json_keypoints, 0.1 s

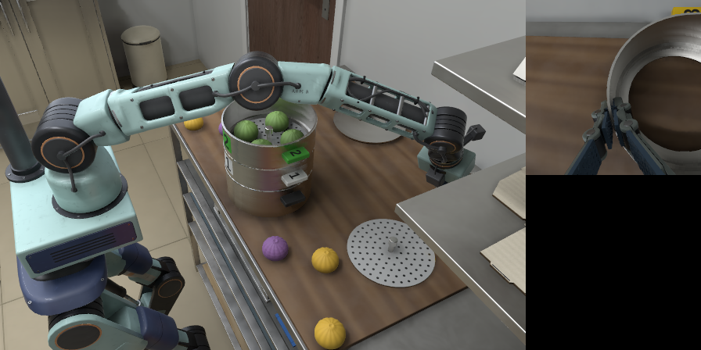R 776 -255 64, 47 18 -87, 35 -94 0, 4. Base. Camera 71 -755 789, 32 68 -67, 90 -43 -1
{"arm": {"points": [720.3, -276.6, 168.6, 772.0, -244.3, 64.5, 780.4, -266.6, 64.5]}, "base": [0.0, 0.0, 0.000]}

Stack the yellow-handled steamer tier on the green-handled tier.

{"arm": {"points": [720.7, -276.6, 169.6, 773.1, -246.4, 65.5, 780.2, -265.1, 65.6]}, "base": [-0.1, 0.2, 0.000]}
